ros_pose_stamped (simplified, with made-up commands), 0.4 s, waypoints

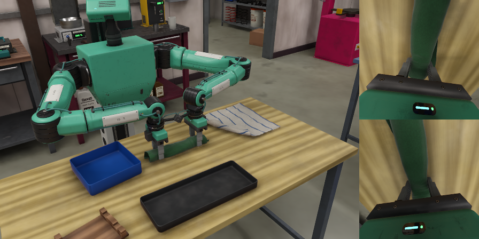R 520 -44 21, 0 0 -100, 100 -4 0, 43. L 527 136 18, 1 0 -100, -100 3 -1, 43. Base. Camera 1462 -489 736, -76 44 -48, 53 85 -4
right_pose: {position: {x: 0.5200, y: -0.0444, z: 0.0211}, orientation: {x: 0.722, y: 0.692, z: 0.002, w: 0.001}}
right_gripper: {position: 0.0428}
left_pose: {position: {x: 0.5266, y: 0.1364, z: 0.0180}, orientation: {x: -0.696, y: 0.718, z: -0.004, w: 0.005}}
left_gripper: {position: 0.0427}
base: {forward: 0.0000, left: 0.0000, turn_left: 0.000}

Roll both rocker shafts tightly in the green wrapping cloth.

right_pose: {position: {x: 0.5196, y: -0.0434, z: 0.0167}, orientation: {x: 0.723, y: 0.691, z: 0.003, w: -0.001}}
right_gripper: {position: 0.0393}
left_pose: {position: {x: 0.5266, y: 0.1355, z: 0.0147}, orientation: {x: -0.697, y: 0.717, z: -0.004, w: 0.005}}
left_gripper: {position: 0.0394}
base: {forward: 0.0000, left: -0.0001, turn_left: 0.000}
